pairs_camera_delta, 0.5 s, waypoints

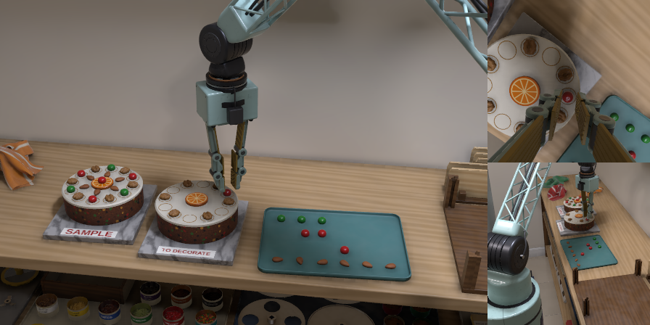R -37 39 1521, 0 87 48, 93 -18 32, 25. Camera 883, 0 -88 -48

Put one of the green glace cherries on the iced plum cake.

position x=+87 y=+0 z=-4 rotation rx=-0.1 ry=-0.4 rz=-0.2 grip=+6
